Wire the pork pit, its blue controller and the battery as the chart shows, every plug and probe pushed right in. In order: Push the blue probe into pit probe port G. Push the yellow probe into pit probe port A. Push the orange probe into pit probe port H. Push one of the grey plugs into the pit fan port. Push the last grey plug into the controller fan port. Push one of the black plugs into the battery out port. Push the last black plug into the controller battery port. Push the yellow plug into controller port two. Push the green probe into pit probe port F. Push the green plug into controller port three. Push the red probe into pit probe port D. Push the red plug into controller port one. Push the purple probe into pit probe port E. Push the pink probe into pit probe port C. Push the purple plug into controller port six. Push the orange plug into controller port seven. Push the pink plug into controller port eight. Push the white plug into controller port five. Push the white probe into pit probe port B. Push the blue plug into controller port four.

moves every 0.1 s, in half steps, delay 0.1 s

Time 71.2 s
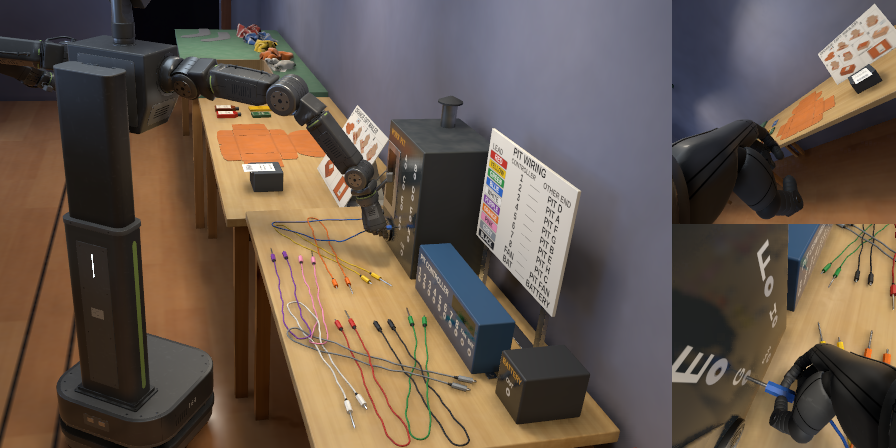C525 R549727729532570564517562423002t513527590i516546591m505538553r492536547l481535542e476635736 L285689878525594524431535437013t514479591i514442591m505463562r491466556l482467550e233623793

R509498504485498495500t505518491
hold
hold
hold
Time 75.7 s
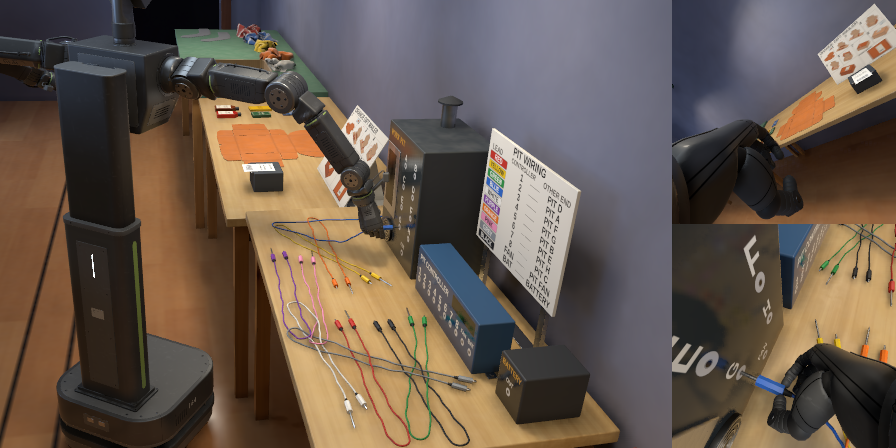C525 R547727729534572560519558421004t515527591i515549592m505537562r492534556l482533550e475630734 L285689878525594524431535437013t514479591i514442591m505463562r491466556l482467550e233623793

R498498501t501511494i502490493m500500497r500500497l500500498
Rt502517491i503487490l501500498
Rt502515492i503488492m500500497
Rt502513494i502488493m500500497r500500498l501501498
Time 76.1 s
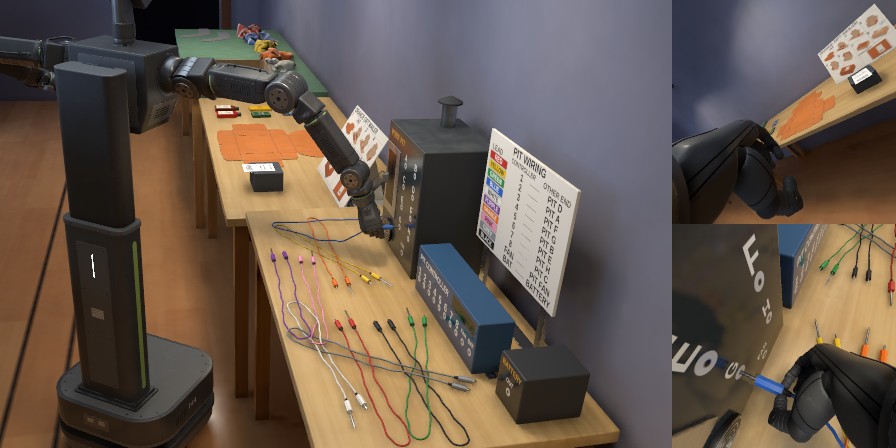C525 R546727729534572560519558421000t514529589i516546590m505537559r492534553l482533548e475629733 L285689878525594524431535437013t514479591i514442591m505463562r491466556l482467550e233623793

Rt503514493i503486493r500500498
Rt503514492i503486492m500500497r500500498l500500498
Rt503515492r500500498l500500498
Ri503486491m500500498r500500498
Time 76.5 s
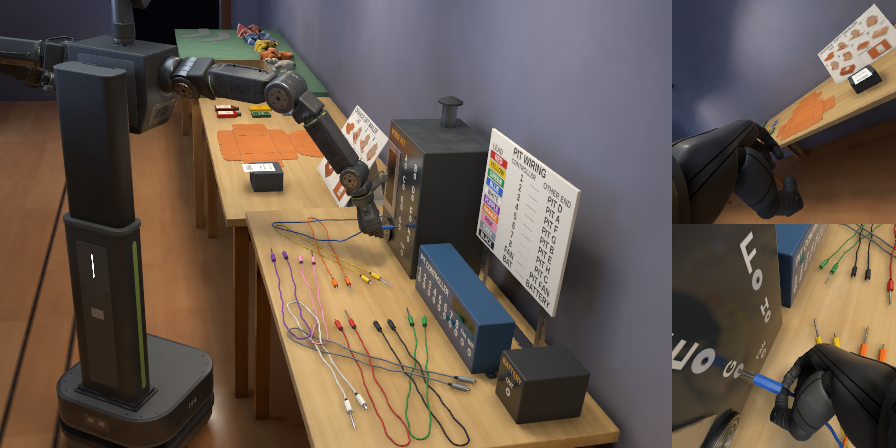C525 R546727729534572560518558421000t514530589i516545590m506537556r492534551l483533546e475629733 L285689878525594524431535437013t514479591i514442591m505463562r491466556l482467550e233623793

hold
Rt502515491m500501498r500501498l500501498
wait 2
R507496500492500498500
R509496499476500496500t503515491i503485490r499501499l500501500
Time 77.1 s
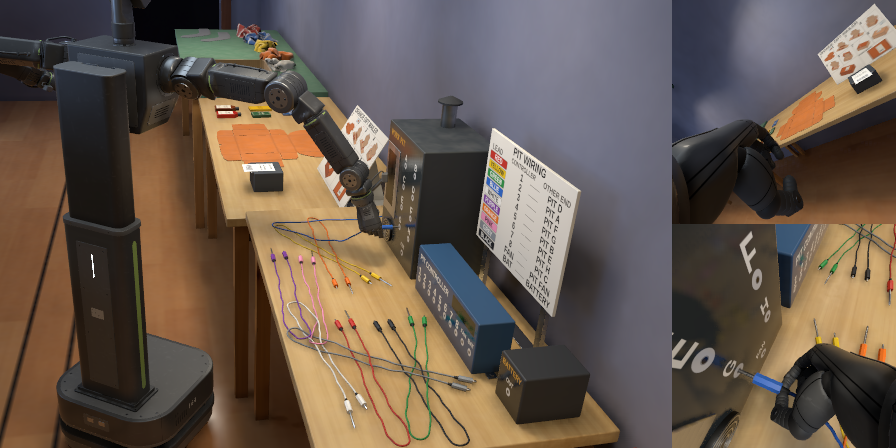C525 R546727729534572560518558420000t514531590i516544591m506538553r492535548l482534543e475629734 L285689878525594524431535437013t514479591i514442591m505463562r491466556l482467550e233623793

R515494505464500491500
R530484542469502484500
R512494512473500491500
R503500489495500499500
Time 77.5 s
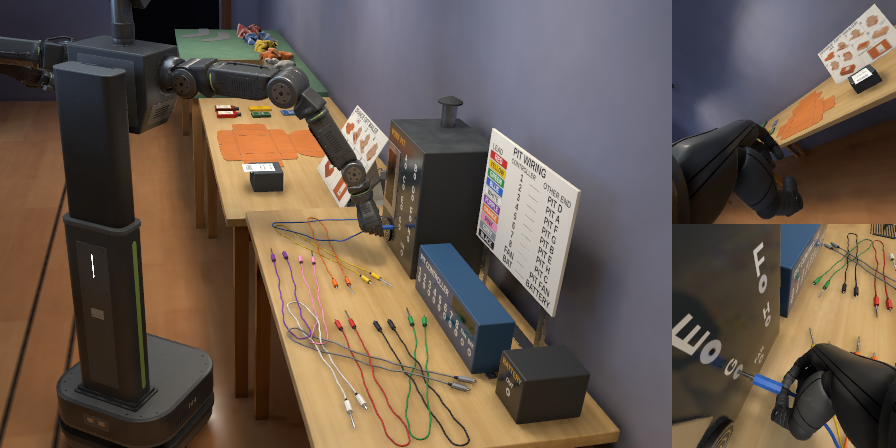C525 R546727729537580547519543411000t514532589i516546591m506538553r491536547l482535543e477626741 L285689878525594524431535437013t514479591i514442591m505463562r491466556l482467550e233623793

R509502492515496505500
R515500505533494508500t503516490i504484489
R516498514542494507500
R516498514545496508500
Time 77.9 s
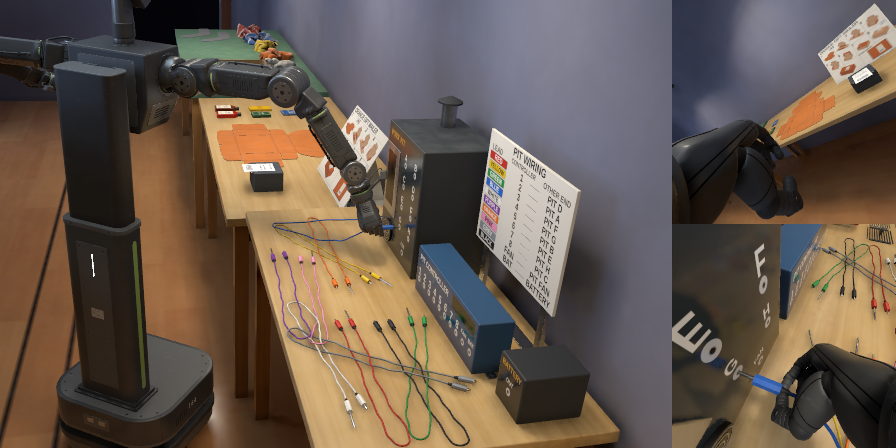C525 R546727728535578553519549415000t513531590i516544591m506538553r491536547l482535543e475629735 L285689878525594524431535437013t514479591i514442591m505463562r491466556l482467550e233623793

R513498511547498509500
R514498508548498510500
R514494508542498507500
R514490508
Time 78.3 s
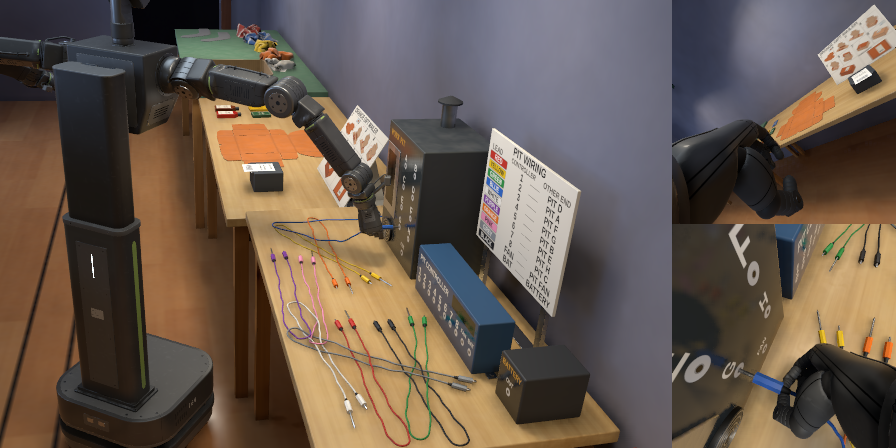C525 R546728730530564571515571431000t513533590i516542590m506538553r491536547l482535543e475636735 L285689878525594524431535437013t514479591i514442591m505463562r491466556l482467550e233623793

R513490506513498499500
R514492503
hold
hold
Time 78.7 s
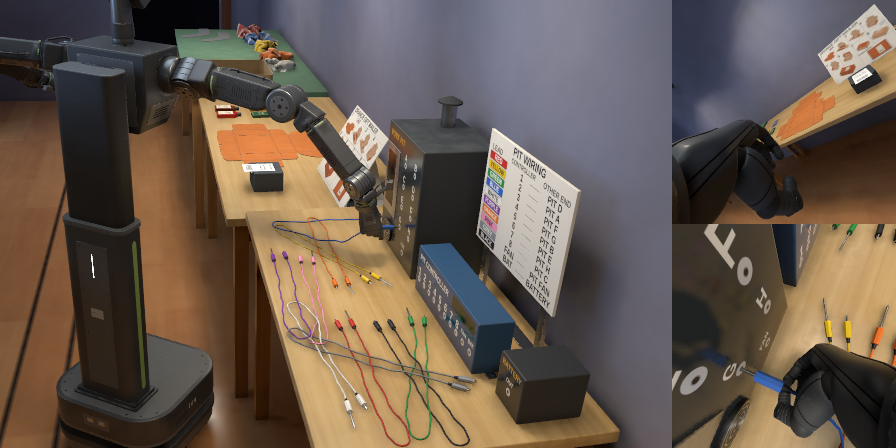C525 R546727730529557577515577437000t513535589i516543590m506538553r491536547l482535543e476638736 L285689878525594524431535437013t514479591i514442591m505463562r491466556l482467550e233623793

hold
R514494503497500499500
R514498503486500497500
R513498502474500495500
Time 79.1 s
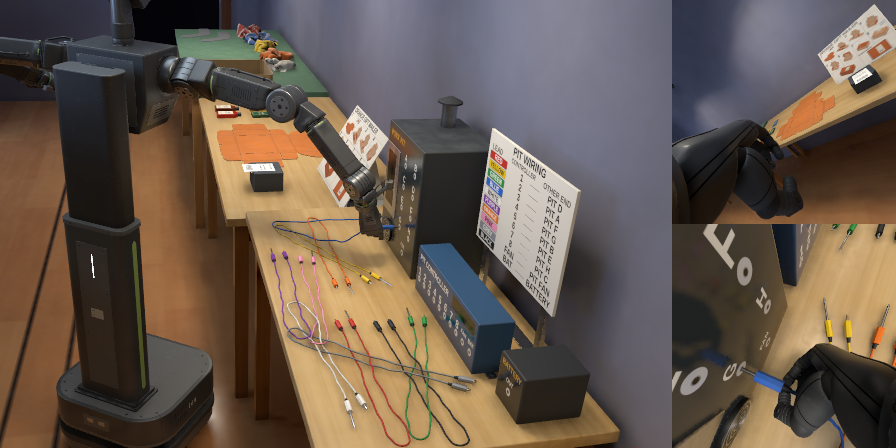C525 R546727730529558576514576437000t513535589i516543590m506538553r491536547l482535543e476638736 L285689878525594524431535437013t514479591i514442591m505463562r491466556l482467550e233623793

R513498502460500492500
R514496501454498490500
R515496502452498487500i503486490
R515496502452498487500
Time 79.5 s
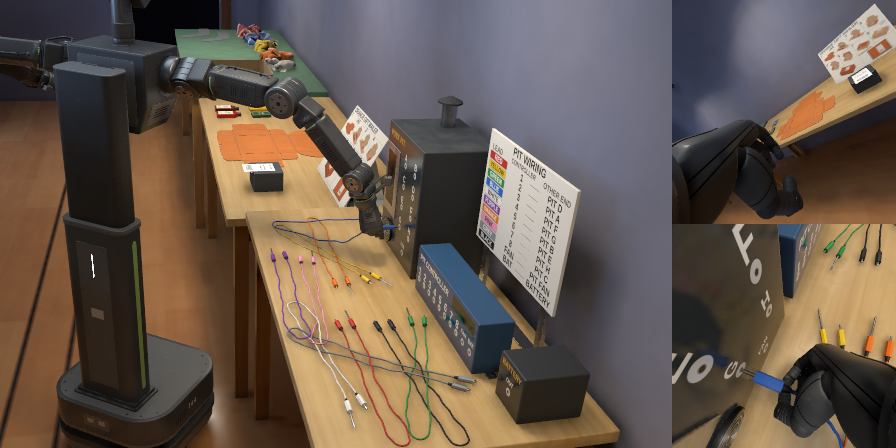C525 R547728730531572562516561422000t513535589i516542590m506538553r491536547l482535543e475632734 L285689878525594524431535437013t514479591i514442591m505463562r491466556l482467550e233623793

R514496503455498488500t504514491
R514496503460498489500i503485490
R512496504485500495500
R510496505513502502500t505515491i503485489
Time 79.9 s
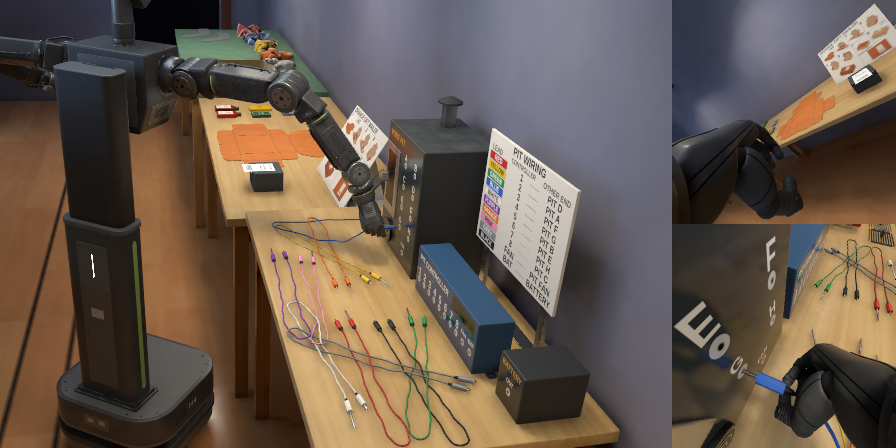C525 R548729729536583543520539410000t512535589i516541591m506538553r491536547l482535543e477630738 L285689878525594524431535437013t514479591i514442591m505463562r491466556l482467550e233623793

R510496505535502507500
R512494504542500507500t506516490
R510492505534498505500i503486488
hold
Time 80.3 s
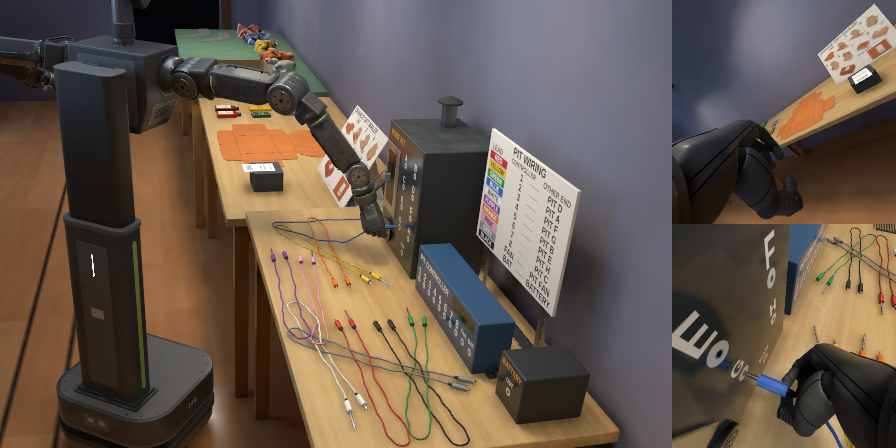C525 R549729729533576556517553417000t510537589i517539590m506538552r491536547l482535543e476633736 L285689878525594524431535437013t514479591i514442591m505463562r491466556l482467550e233623793

R508490505i503486489
hold
Rt508514491
Ri503486488
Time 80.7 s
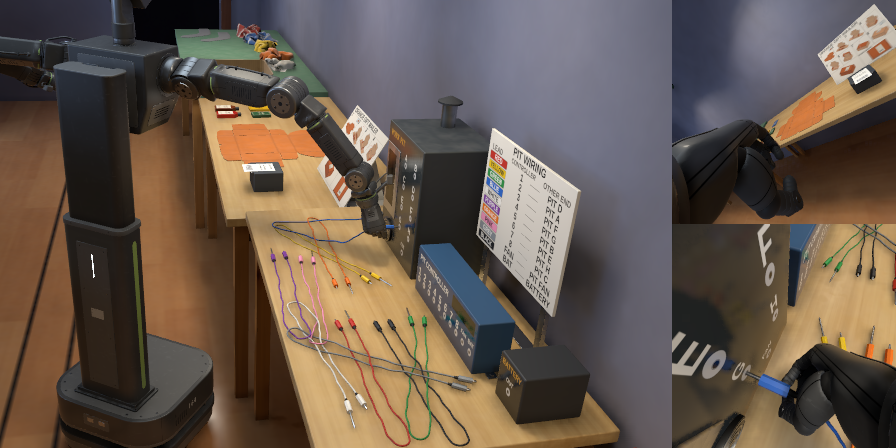C525 R549729730532573560517558421000t509538589i517539590m506538552r491536547l482535543e476633736 L285689878525594524431535437013t514479591i514442591m505463562r491466556l482467550e233623793

R508492502507500500500
R509494504519498505500
R511494507533496508500t508514491
R511492507540496508500t508514490
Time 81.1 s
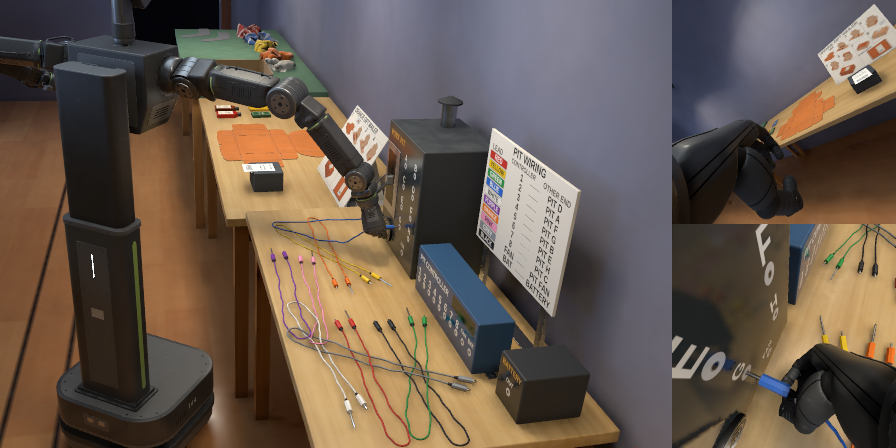C525 R549729730531570565516563424000t509539589i517539590m506538552r491536547l482535543e476636737 L285689878525594524431535437013t514479591i514442591m505463562r491466556l482467550e233623793

R512492509529498506500
R512494504504500502500t508512492
R512496500478502499500
R512498497462502495500
